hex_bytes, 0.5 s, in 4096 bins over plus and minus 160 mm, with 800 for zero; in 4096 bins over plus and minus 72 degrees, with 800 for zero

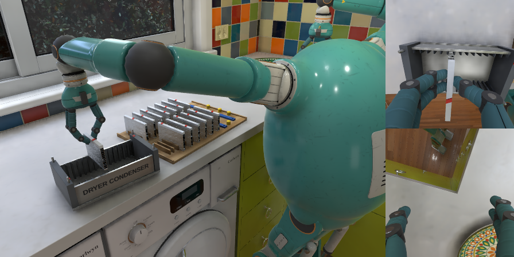R 516 324 1287, -1 100 0, -90 -1 43, 126, tips 0 -75 146, 12 74 147, -12 74 147. L -300 384 739, 6 99 -8, 78 0 63, 5, tips 0 12 145, 12 -10 147, -12 -10 147. Base. Camera 525, -1 45 89, 100 3 0

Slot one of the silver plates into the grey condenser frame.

8008008008008008000008008008008008008008008008008178058957FA83C800FFF80080080080080A7F3800800800800800800
